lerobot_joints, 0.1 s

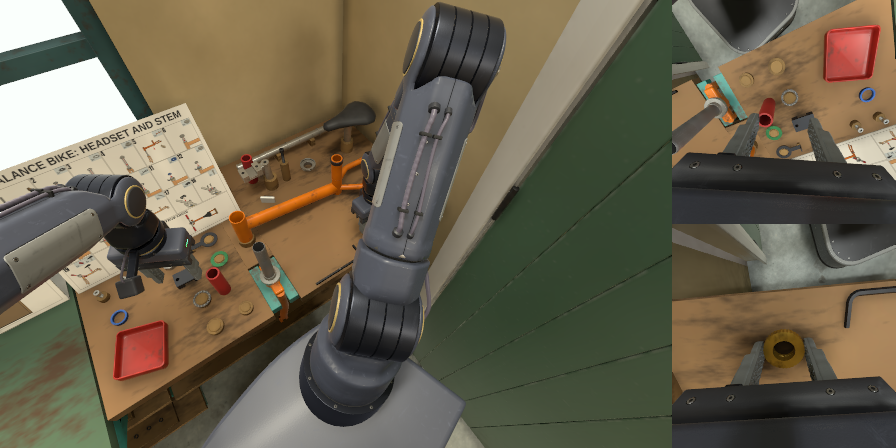R joints 58 24 -1 118 -28 22 -17, 233 -485 796, 0 0 -100, 30 96 0, 46. L joints -41 43 0 92 -18 59 7, 402 -71 961, 0 0 -100, 71 71 0, 59. Torso joints 511. Base. Camera 16 -57 1511, 34 -43 -84, -78 -62 0
{"right_j1.pos": 57.8, "right_j2.pos": 24.5, "right_j3.pos": -0.7, "right_j4.pos": 118.5, "right_j5.pos": -27.5, "right_j6.pos": 22.0, "right_j7.pos": -16.9, "right_grip.pos": 42, "left_j1.pos": -41.1, "left_j2.pos": 43.4, "left_j3.pos": 0.2, "left_j4.pos": 92.1, "left_j5.pos": -18.0, "left_j6.pos": 59.1, "left_j7.pos": 7.3, "left_grip.pos": 53, "t1.pos": 510.5, "forward.pos": 0.0, "left.pos": 0.0, "turn_left.pos": 0.0}

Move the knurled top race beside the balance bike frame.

{"right_j1.pos": 57.9, "right_j2.pos": 22.7, "right_j3.pos": 0.0, "right_j4.pos": 118.8, "right_j5.pos": -26.9, "right_j6.pos": 23.6, "right_j7.pos": -17.4, "right_grip.pos": 32, "left_j1.pos": -41.1, "left_j2.pos": 43.4, "left_j3.pos": 0.2, "left_j4.pos": 92.2, "left_j5.pos": -18.0, "left_j6.pos": 59.0, "left_j7.pos": 7.3, "left_grip.pos": 53, "t1.pos": 510.6, "forward.pos": -0.1, "left.pos": 0.1, "turn_left.pos": 0.0}
